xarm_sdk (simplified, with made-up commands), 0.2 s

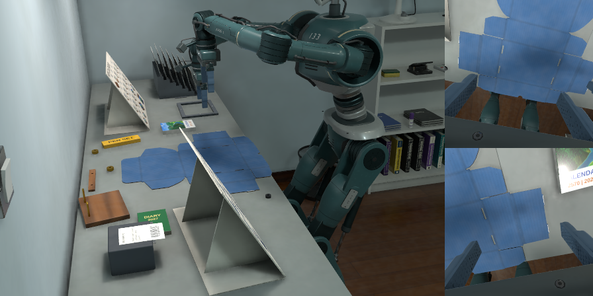R 477 -205 166, 1 2 -100, 0 -100 -2, 110. L 493 54 307, 0 0 -100, 0 -100 0, 110. Base. Camera 750 1673 786, -17 -90 -40, -98 20 -4
right.set_servo_cartesian([477.0, -204.6, 165.8, -178.8, -0.6, -0.2])
right.set_gripper_position(850)
left.set_servo_cartesian([492.9, 54.3, 307.5, -180.0, 0.0, 0.0])
left.set_gripper_position(850)
base.move(0.0, 0.0, 0.0)

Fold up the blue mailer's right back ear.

right.set_servo_cartesian([480.5, -204.1, 158.8, -178.8, -0.6, -0.2])
right.set_gripper_position(541)
left.set_servo_cartesian([490.8, 55.1, 291.5, -180.0, 0.0, 0.0])
left.set_gripper_position(773)
base.move(-0.1, 0.1, 0.0)
